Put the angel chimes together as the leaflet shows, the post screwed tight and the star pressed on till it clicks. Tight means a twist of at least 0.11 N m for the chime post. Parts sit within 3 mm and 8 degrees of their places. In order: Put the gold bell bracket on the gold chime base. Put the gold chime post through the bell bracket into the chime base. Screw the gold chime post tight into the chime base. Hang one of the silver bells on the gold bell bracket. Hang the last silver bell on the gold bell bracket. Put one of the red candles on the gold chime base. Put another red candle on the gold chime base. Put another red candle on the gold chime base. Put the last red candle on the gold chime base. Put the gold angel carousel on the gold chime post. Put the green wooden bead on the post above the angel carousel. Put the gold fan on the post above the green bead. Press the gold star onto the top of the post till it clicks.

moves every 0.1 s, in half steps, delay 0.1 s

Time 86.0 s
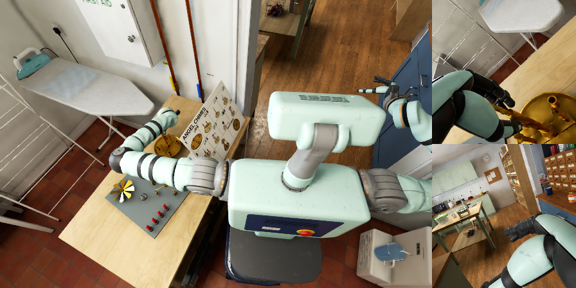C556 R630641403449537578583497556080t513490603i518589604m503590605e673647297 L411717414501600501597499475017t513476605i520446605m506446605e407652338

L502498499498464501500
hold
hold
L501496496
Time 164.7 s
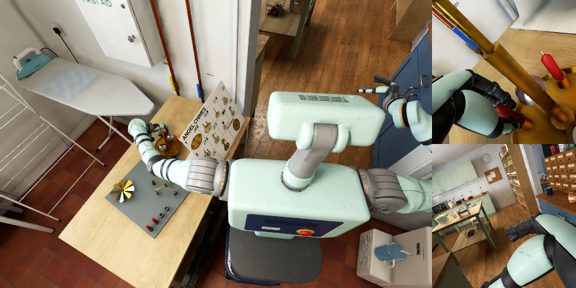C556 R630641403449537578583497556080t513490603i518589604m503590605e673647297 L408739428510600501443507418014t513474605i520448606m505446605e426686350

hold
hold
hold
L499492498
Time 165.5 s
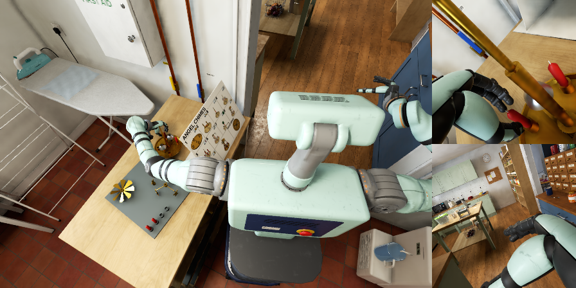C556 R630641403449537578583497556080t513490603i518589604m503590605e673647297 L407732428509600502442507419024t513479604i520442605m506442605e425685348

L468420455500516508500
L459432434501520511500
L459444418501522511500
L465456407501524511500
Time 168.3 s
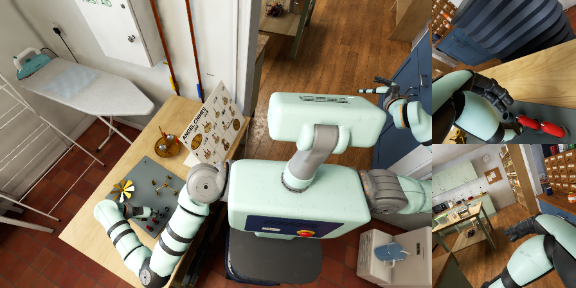C556 R630641403449537578583497556080t513490603i518589604m503590605e673647297 L410727308500600500404500471024t513479604i520442605m506442605e440677257

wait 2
L499498504
hold
L501498504
hold
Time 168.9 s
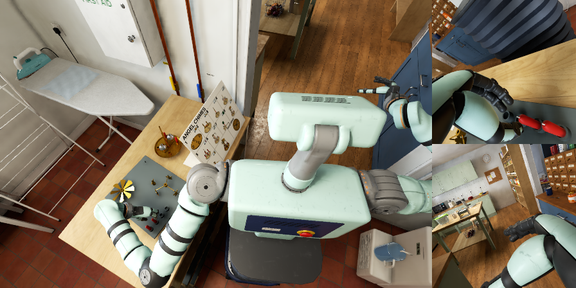C556 R631641402449537578583497556080t513490603i518589604m503590605e673647297 L410727309500600500404500471024t513479604i520442605m506442605e439677258

L500498502
hold
L500502500
L502512500
L502522500e510524511
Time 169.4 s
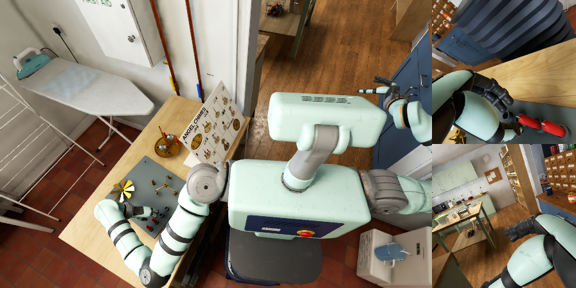C556 R631641402449537578583497556080t513490603i518589604m503590605e673647297 L410727309500600500404500471024t513479604i520442605m506442605e440677258

L500528500
L500526502
L500520502
L501512502
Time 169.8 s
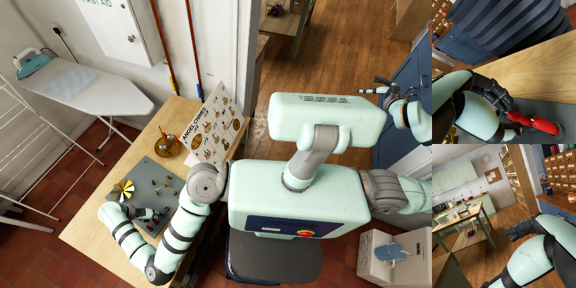C556 R631641402449537578583497556080t513490603i518589604m503590605e673647297 L410734309500600500404500471024t513479604i520442605m506442605e442682260

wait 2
L500498500
hold
Lt500496500i500504500m500504500
hold
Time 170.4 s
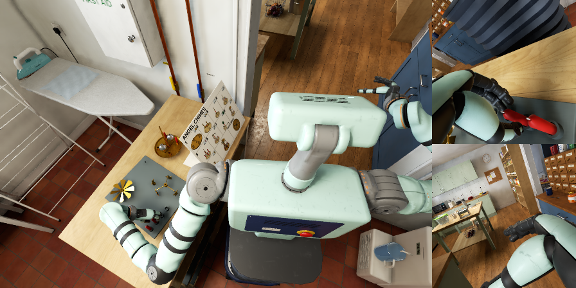C556 R631641402449537578583497556080t513490603i518589604m503590605e673647297 L410735309500600500404500471024t513479604i520442605m506442605e442684261

Lm500505500
Lt500497500i500504500m500505500
Lt500497500i500504500m500505500
Lm500505500
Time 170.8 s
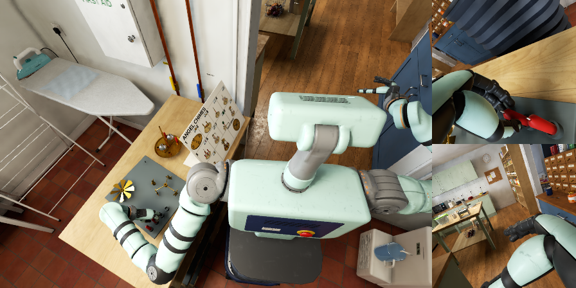C556 R631641402449537578583497556080t513490603i518589604m503590605e673647297 L410735309500600500404500471014t513475604i520447605m505448605e442684261

Lt500497500i500504500m500505500
Lt499497500i500504500m500505500
Lt499501500i500504500m499500500
Li499505500m500499499
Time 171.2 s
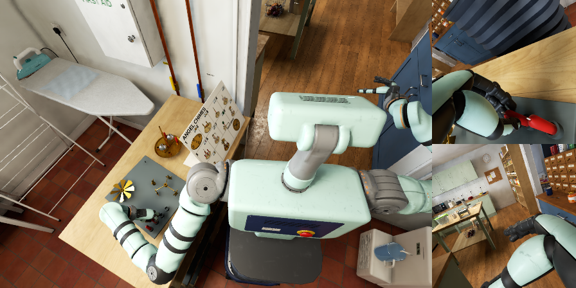C556 R631641402449537578583497556080t513490603i518589604m503590605e673647297 L410735309500600500404500471008t513473604i521451605m506452606e442683261

L500498502i499504500
Li500505500
Lt501497500i500500499m500501500
Lt501494499i500500499m500502500
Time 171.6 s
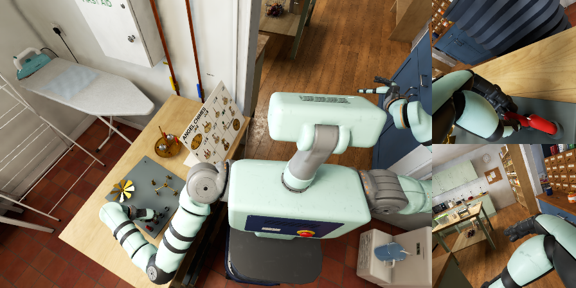C556 R631641402449537578583497556080t513490603i518589604m503590605e673647297 L410735309500600500404500471009t512475604i520456606m506451605e442683261

Li499500499
Lt500496499m500502499
L500488502i499502499m500503499
L500466502
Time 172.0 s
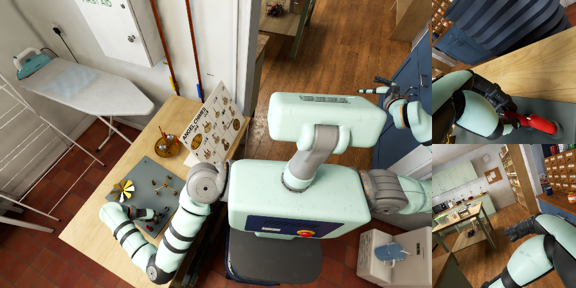C556 R631641402449537578583497556080t513490603i518589604m503590605e673647297 L410735309500600500404500471007t513472604i520454605m506452605e442683261

L501442504500498500500
L502418515502496500500e481450479
L503416538504492501500e475460492
L505444573505492503500e469490517
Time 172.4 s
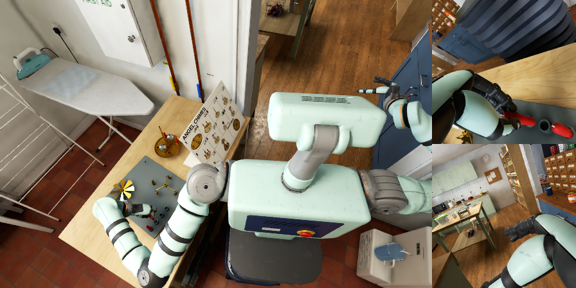C556 R630641402449537578583497556080t513490603i518589604m503590605e673647297 L410721311499600501405499469007t513473604i520455604m506452605e439675257

L506472600504492507500e466518539
L506488611506492508500e468536554
L507494613508492508500e471540561
L509496613506492508500e469538567
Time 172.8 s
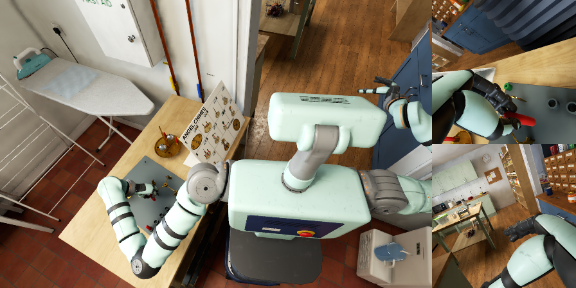C556 R631641402449537578583497556080t513490603i518589604m503590605e673647297 L412715332494600504407496463007t513473604i520455604m506452605e432677264

L507494613507490506500e467534574
L507494613505490503500e468528581
L507496613502492500500e466520588
L507496613501492496500i500501500e466514595
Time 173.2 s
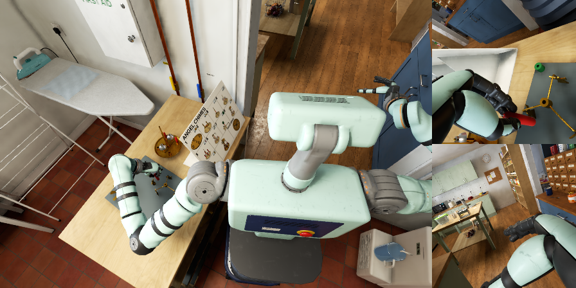C556 R631641403449537578583497556080t513490603i518589604m503590605e673647297 L413715357490599506410494457007t513473604i520455604m506452605e424684280

L505496613499492494500e470510598
L505494613498492493500e475504603
L505494613496492493500e480500606
L507494613496492493500e488496608
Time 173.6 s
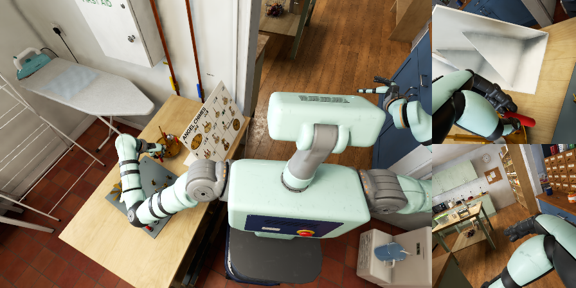C556 R630641403449537578583497556080t513490603i518589604m503590605e673647297 L415714381495600503412497452007t513473604i520455605m506452605e417685302

L506506600498492493500e501502597
L505528573499492496500e515516572
L504542542500494498500
L502540517
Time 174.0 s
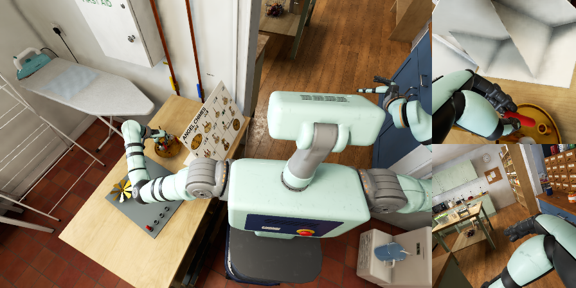C556 R630641403449537578583497556080t513490603i518589604m503590605e673647297 L416719400500600499415500448007t513473604i520455605m506452605e417686322

L500526502
L500510498
hold
L502498499500500500500
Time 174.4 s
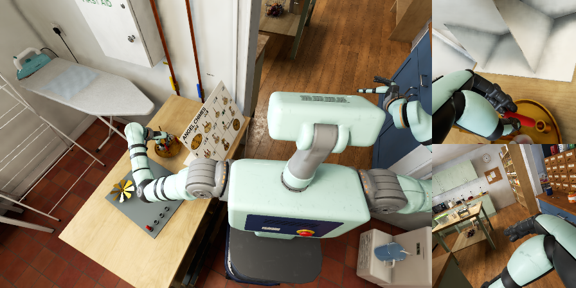C556 R630641403449537578583497556080t513490603i518589604m503590605e673647297 L416724401500600500415500447007t513473604i520455605m506452605e420689325

hold
L500502498
L502512499503500503500
L505518497503500505500
L505518497503500505500
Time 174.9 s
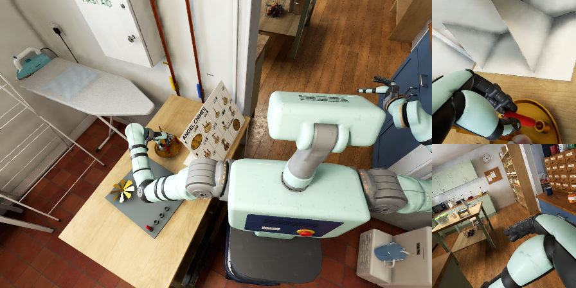C556 R630641403449537578583497556080t513490603i518589604m503590605e673647297 L416726401499600501415500447007t513473604i520455605m506452605e420690324

L502512499
L502504499
hold
hold
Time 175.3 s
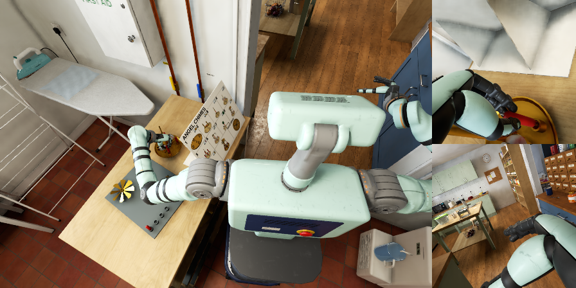C556 R631641403449537578583497556080t513490603i518589604m503590605e673647297 L417729401497600502415499447007t513473604i520455605m506452605e422692324

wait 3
L499498496
hold
hold
L500496498t499497499
hold
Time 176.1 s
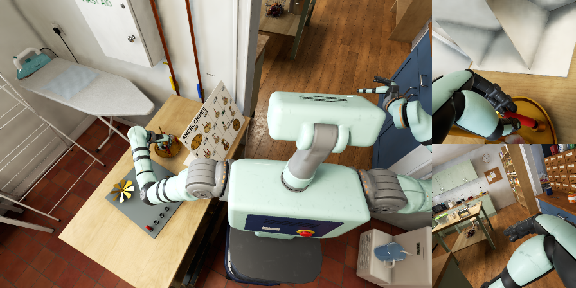C556 R630641403449537578583497556080t513490603i518589604m503590605e673647297 L417729401497600502415499447007t513473604i520455605m506452605e422692323

L500500500
L500504500
L502510500500500502500
L502514500501500502500
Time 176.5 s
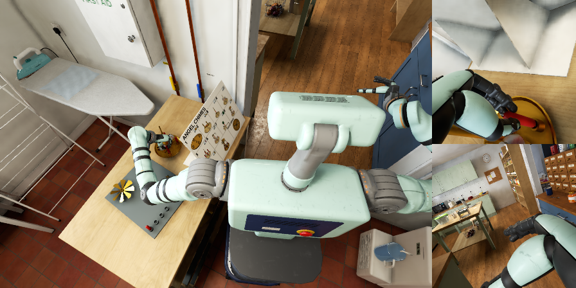C556 R630641403449537578583497556080t513490603i518589604m503590605e673647297 L417730401497600502415499447007t512473604i520455605m506452605e422692323

L502516499501500502500
L503518497501500504500
L502514499
hold
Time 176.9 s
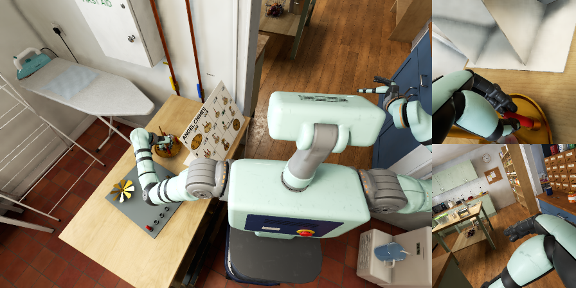C556 R630641403449537578583497556080t513490603i518589604m503590605e673647297 L417734401495600503415497447007t512473604i520455605m506452605e424695323

L500498498502500500500
hold
hold
Lt500498500m500502499
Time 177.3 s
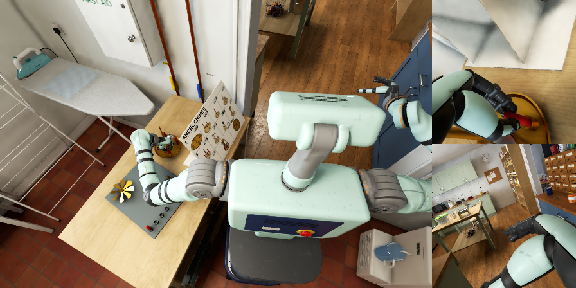C556 R630641403449537578583497556080t513490603i518589604m503590605e673647297 L417735401494600503415497447007t512473604i520455605m506452605e425695323

Lt500499500i500501500m500501500
Lt500501500i500499500m500499500
Lt500502500i500498500m500498500
Lt500502500i500497500m500497500
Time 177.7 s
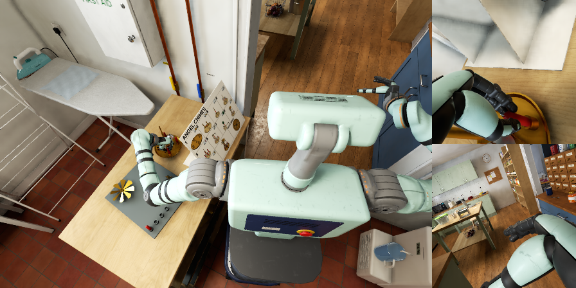C556 R630641403449537578583497556080t513490603i518589604m503590605e673647297 L417735401494600503415497447008t512474604i520455605m506451605e425695323

Lt500503500i500496500m500497500
Lt501506500i500490500m500492500
Lt501504500
Lt501502500i500492501
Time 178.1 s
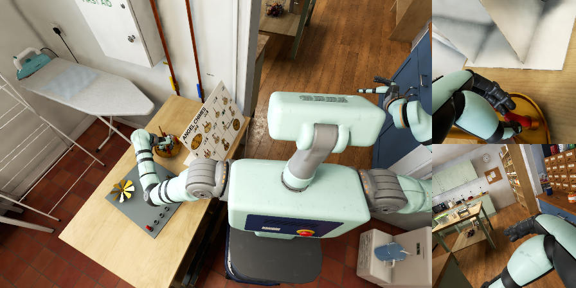C556 R631641403449537578583497556080t513490603i518589604m503590605e673647297 L417735401494600503415497447019t512478605i520448605m506446605e425695323

hold
L500490500
L500470500e494492501
L497450487501498502500e487488485
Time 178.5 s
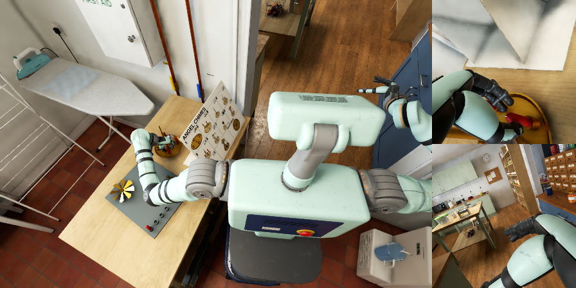C556 R630641403449537578583497556080t513490603i518589604m503590605e673647297 L417733401494600503415497447024t513479604i520442606m506442605e424695323

L491436463505492505500
L486434439510490511500
L481444419513488515500
L477456408513488515500e513498398
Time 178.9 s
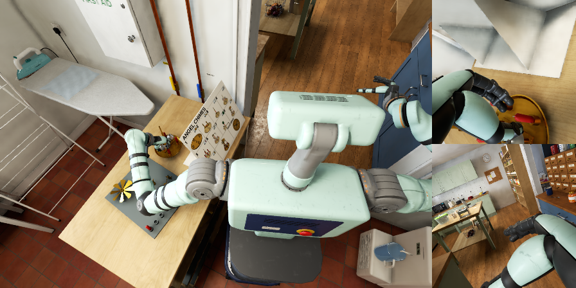C556 R630641403449537578583497556080t513490603i518589604m503590605e673647297 L415721392487599508419494442024t513479604i520442606m506442605e421692313

L476464404511486513500e526502401
L475472403511484513500e535502401
L475478403510480511500e544502406
L475484401508478508500e551502412
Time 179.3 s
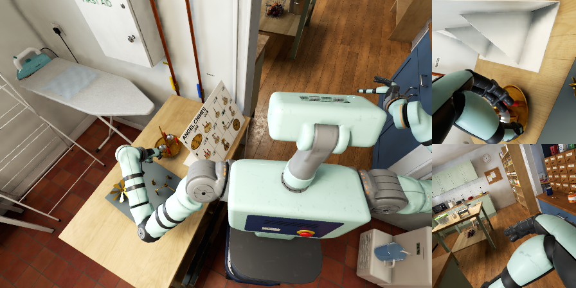C556 R630641403449537578583497556080t513490603i518589604m503590605e673647297 L409713371475596516427492432024t513479604i520442606m506442605e426692291

L477488400507476504500e557500417
L479494400507474498500e562498425
L482498399504474493500e564494431
L486504398503474488500e565490438
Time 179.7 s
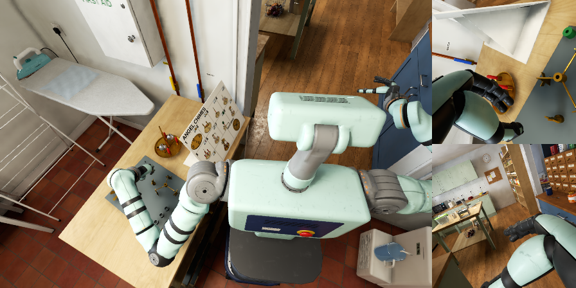C556 R631641403449537578583497556080t513490603i518589604m503590605e673647297 L404711349471594516441496419024t513479604i520442606m506442605e439692272

L492510399501474486500e561486443
L496516400500474482500e558482448
L498520401499476477500e550480455
L501522403498478475500e545476462
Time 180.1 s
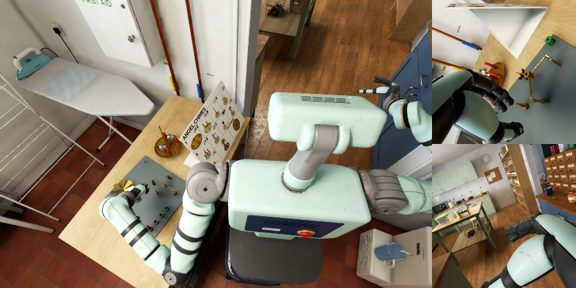C556 R631641402449537578583497556080t513490603i518589604m503590605e673647297 L403714326480597513458504409024t513479604i520442606m506442605e452689259

L505526404498480473500e539476466
L508528411498482475500
L508532426498484477500
L506532450498488483500
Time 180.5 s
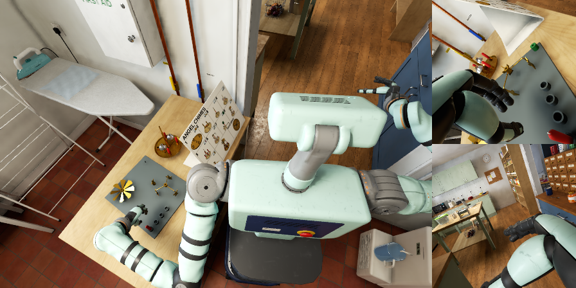C556 R631641402449537578583497556080t513490603i518589604m503590605e673647297 L405720305497599511473510404024t513479604i520442606m506442605e462684252

L503528480
L500520498
L500510502498500500500
hold
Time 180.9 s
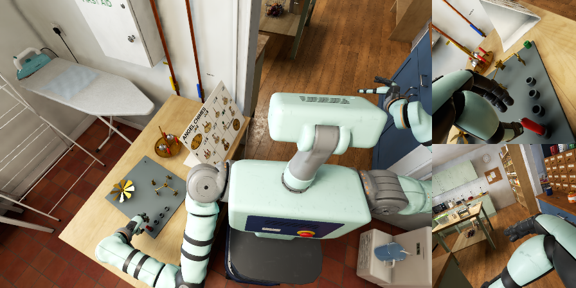C556 R631641402449537578583497556080t513490603i518589604m503590605e673647297 L405726301502599511477511403024t513479604i520442606m506442605e464684251

hold
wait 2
L499498504
L499498506
L499498506
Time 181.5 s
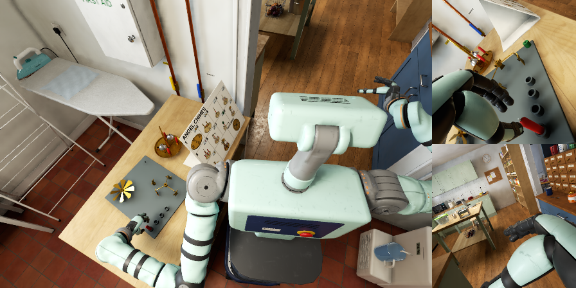C556 R631641402449537578583497556080t513490603i518589604m503590605e673647297 L405726301502599510477511403024t513479604i520442606m506442605e464685251

hold
hold
L500510502
L500522500
L500526500
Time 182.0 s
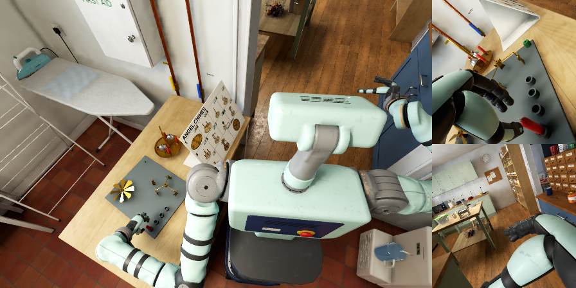C556 R631641402449537578583497556080t513490603i518589604m503590605e673647297 L405727301502599510477510403024t513479604i520442606m506442605e464685252

L500528502e506520516
L500524502
L500516502
L500508502
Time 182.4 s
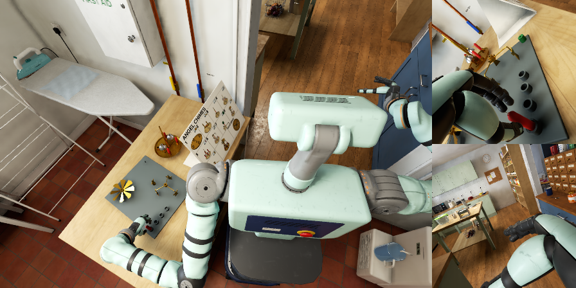C556 R631641402449537578583497556080t513490603i518589604m503590605e673647297 L405734301503599510477511403024t513479604i520442606m506442605e465689255

hold
hold
hold
Lt500494500i500507500m500505500
hold
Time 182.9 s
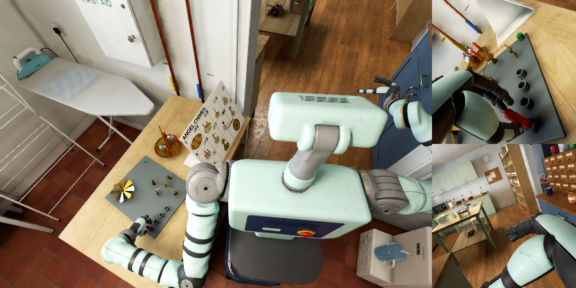C556 R631641402449537578583497556080t513490603i518589604m503590605e673647297 L405735301502599510477511403024t513479604i520442606m506442605e465689255

Li500507500m500505500
Lt500495500i500507499m500506500
Lt500496500i500507500m500505500
Lt500496500i500506500m500506500
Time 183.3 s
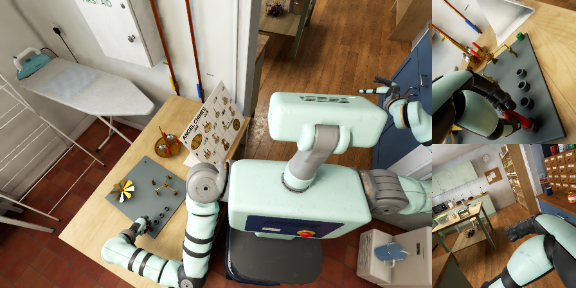C556 R631641402449537578583497556080t513490603i518589604m503590605e673647297 L405735301502599510477510403010t513472605i520451606m506449606e465689255

Lt500500499i500506500m500502500
Lt500496499i499502499m499502499
Lt501494498i499501498
Lt501492499i499502499m499503499
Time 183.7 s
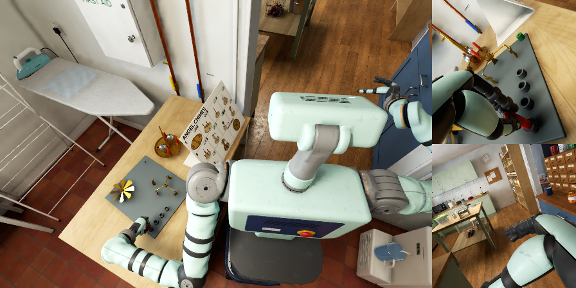C556 R631641402449537578583497556080t513490603i518589604m503590605e673647297 L405735301502599510477510403007t512473605i520455606m505451606e465689255

L500488502m500503499
L500470502t500494499i500503499
L497450512
L497434528500500502500
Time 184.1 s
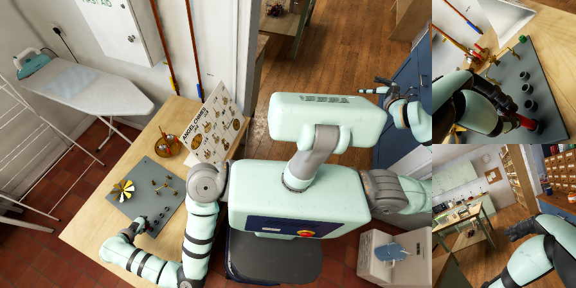C556 R631641402449537578583497556080t513490603i518589604m503590605e673647297 L405731301502599510478510403005t513471605i520455606m505451606e465688254

L497440553501498506500
L496466582500498508500e481518518
L495486602501500511500
L493490605501500511500
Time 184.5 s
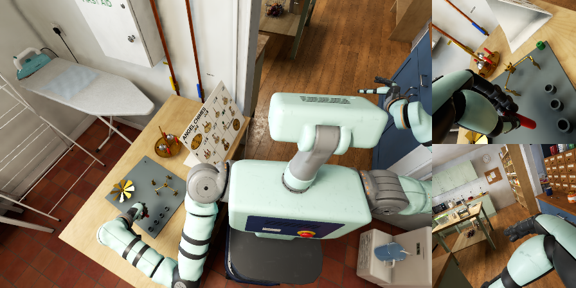C556 R631641402449537578583497556080t513490603i518589604m503590605e673647297 L405721315497600509478509403005t513471605i521455606m505451606e461686254

L493490605501498511500e464532545
L495492604501498511500e465536551
L495490604501498511500e461532556
L495490604500500508500e457526559
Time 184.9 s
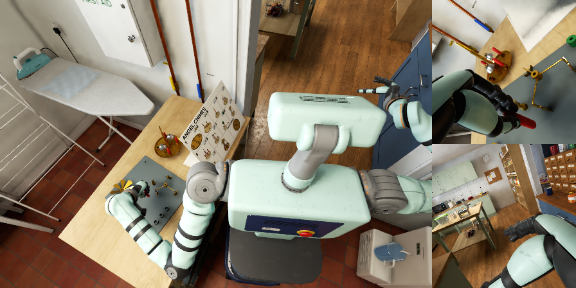C556 R631641402449537578583497556080t513490603i518589604m503590605e673647297 L403719337489599510478507403005t513471605i521455606m505451606e453693263

L495490604501500506500e453522565
L493490603e450518568
L491490603500500498500e449514574
L491490603501500496500
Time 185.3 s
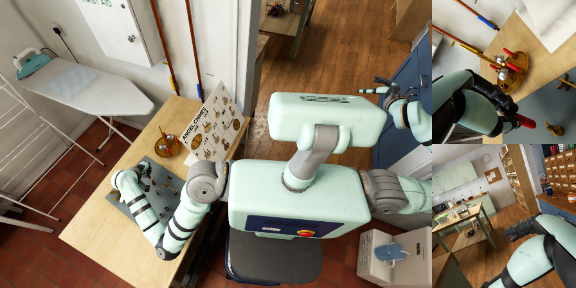C556 R631641403449537578583497556080t513490603i518589604m503590605e673647297 L402718360486599510478506403005t513471605i521455606m505451606e442698277

L493490603501500494500
L493490601500500492500e454498587
L492490601499500489500e460496593
L491490603500502490500e466492595
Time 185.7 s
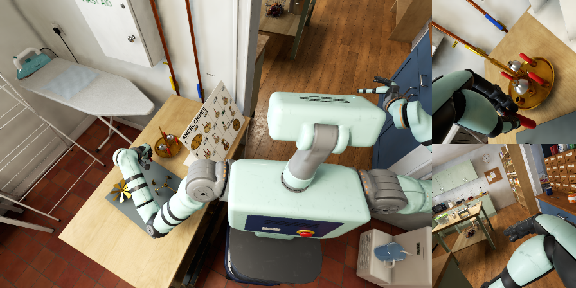C556 R630641403449537578583497556080t513490603i518589604m503590605e673647297 L400716383492599509478507403005t513471605i521455606m505451606e431698295

L491490603500502490500e472486596
L492492601500500490500e478484598
L493506585499500494500e492490582
L497532555501500496500e509504556
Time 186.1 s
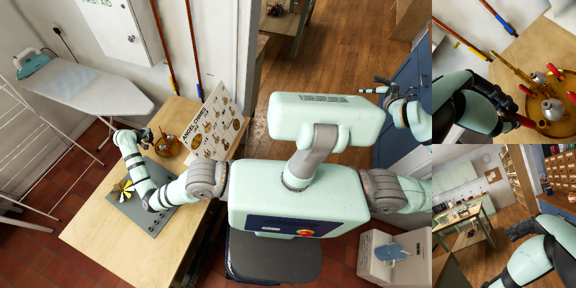C556 R630641403449537578583497556080t513490603i518589604m503590605e673647297 L399715405501600508478508403005t513471605i521455606m505451606e424695317

L500544527500500498500e518514529
L501538506
L500524498
hold
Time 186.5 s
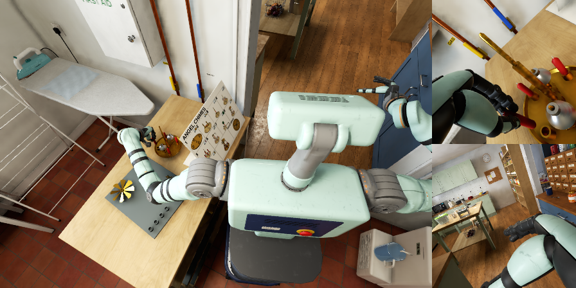C556 R630641403449537578583497556080t513490603i518589604m503590605e673647297 L398724411502600508478508403005t513471605i521455606m505451606e426697325

hold
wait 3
L501496496
L503496495
hold
